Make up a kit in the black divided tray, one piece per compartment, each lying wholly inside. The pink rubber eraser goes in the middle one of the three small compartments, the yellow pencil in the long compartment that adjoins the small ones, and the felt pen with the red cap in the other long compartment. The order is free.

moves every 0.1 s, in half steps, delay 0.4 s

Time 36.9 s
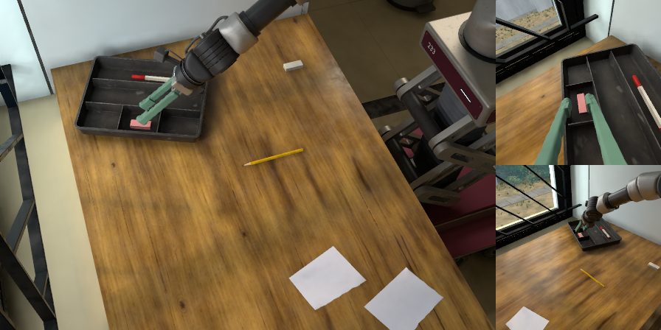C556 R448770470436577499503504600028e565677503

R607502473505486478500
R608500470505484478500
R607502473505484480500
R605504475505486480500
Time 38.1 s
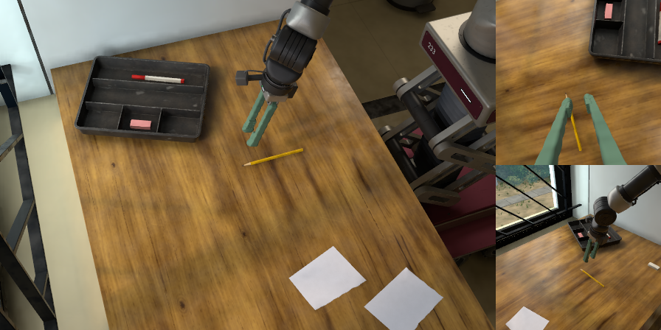C556 R515771452476597493471500596024e577649509

hold
hold
hold
hold
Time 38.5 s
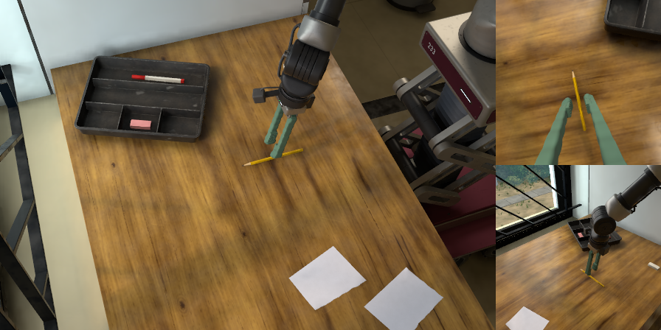C556 R524776450483598494466500594024e576650507

R501506510
R497512519
R496516524
R497516519
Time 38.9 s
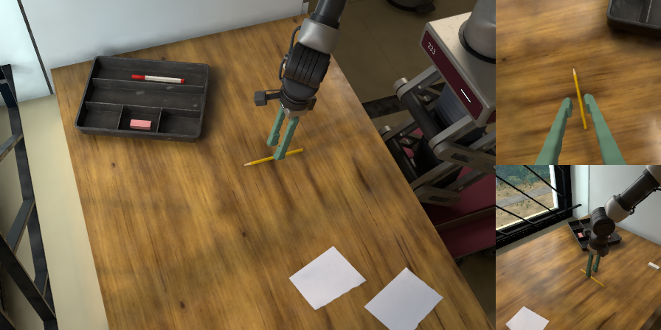C556 R525777450484599494466500594024e576651507

R499516513
R500514508
R501512506
R502510501
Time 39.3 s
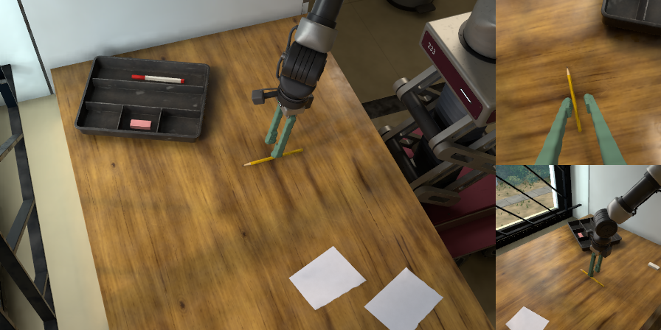C556 R524780454484599495466500594024e575652509

R503506497
R505506495
R508506490
R509506485
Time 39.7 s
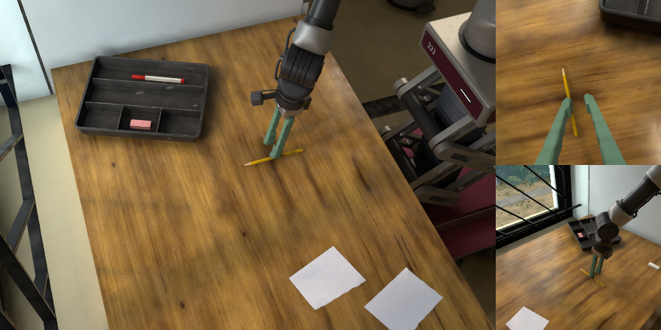C556 R524783455484599494466500594024e574654509

R510512481
R508516483
R506508490
R505504495500498500483
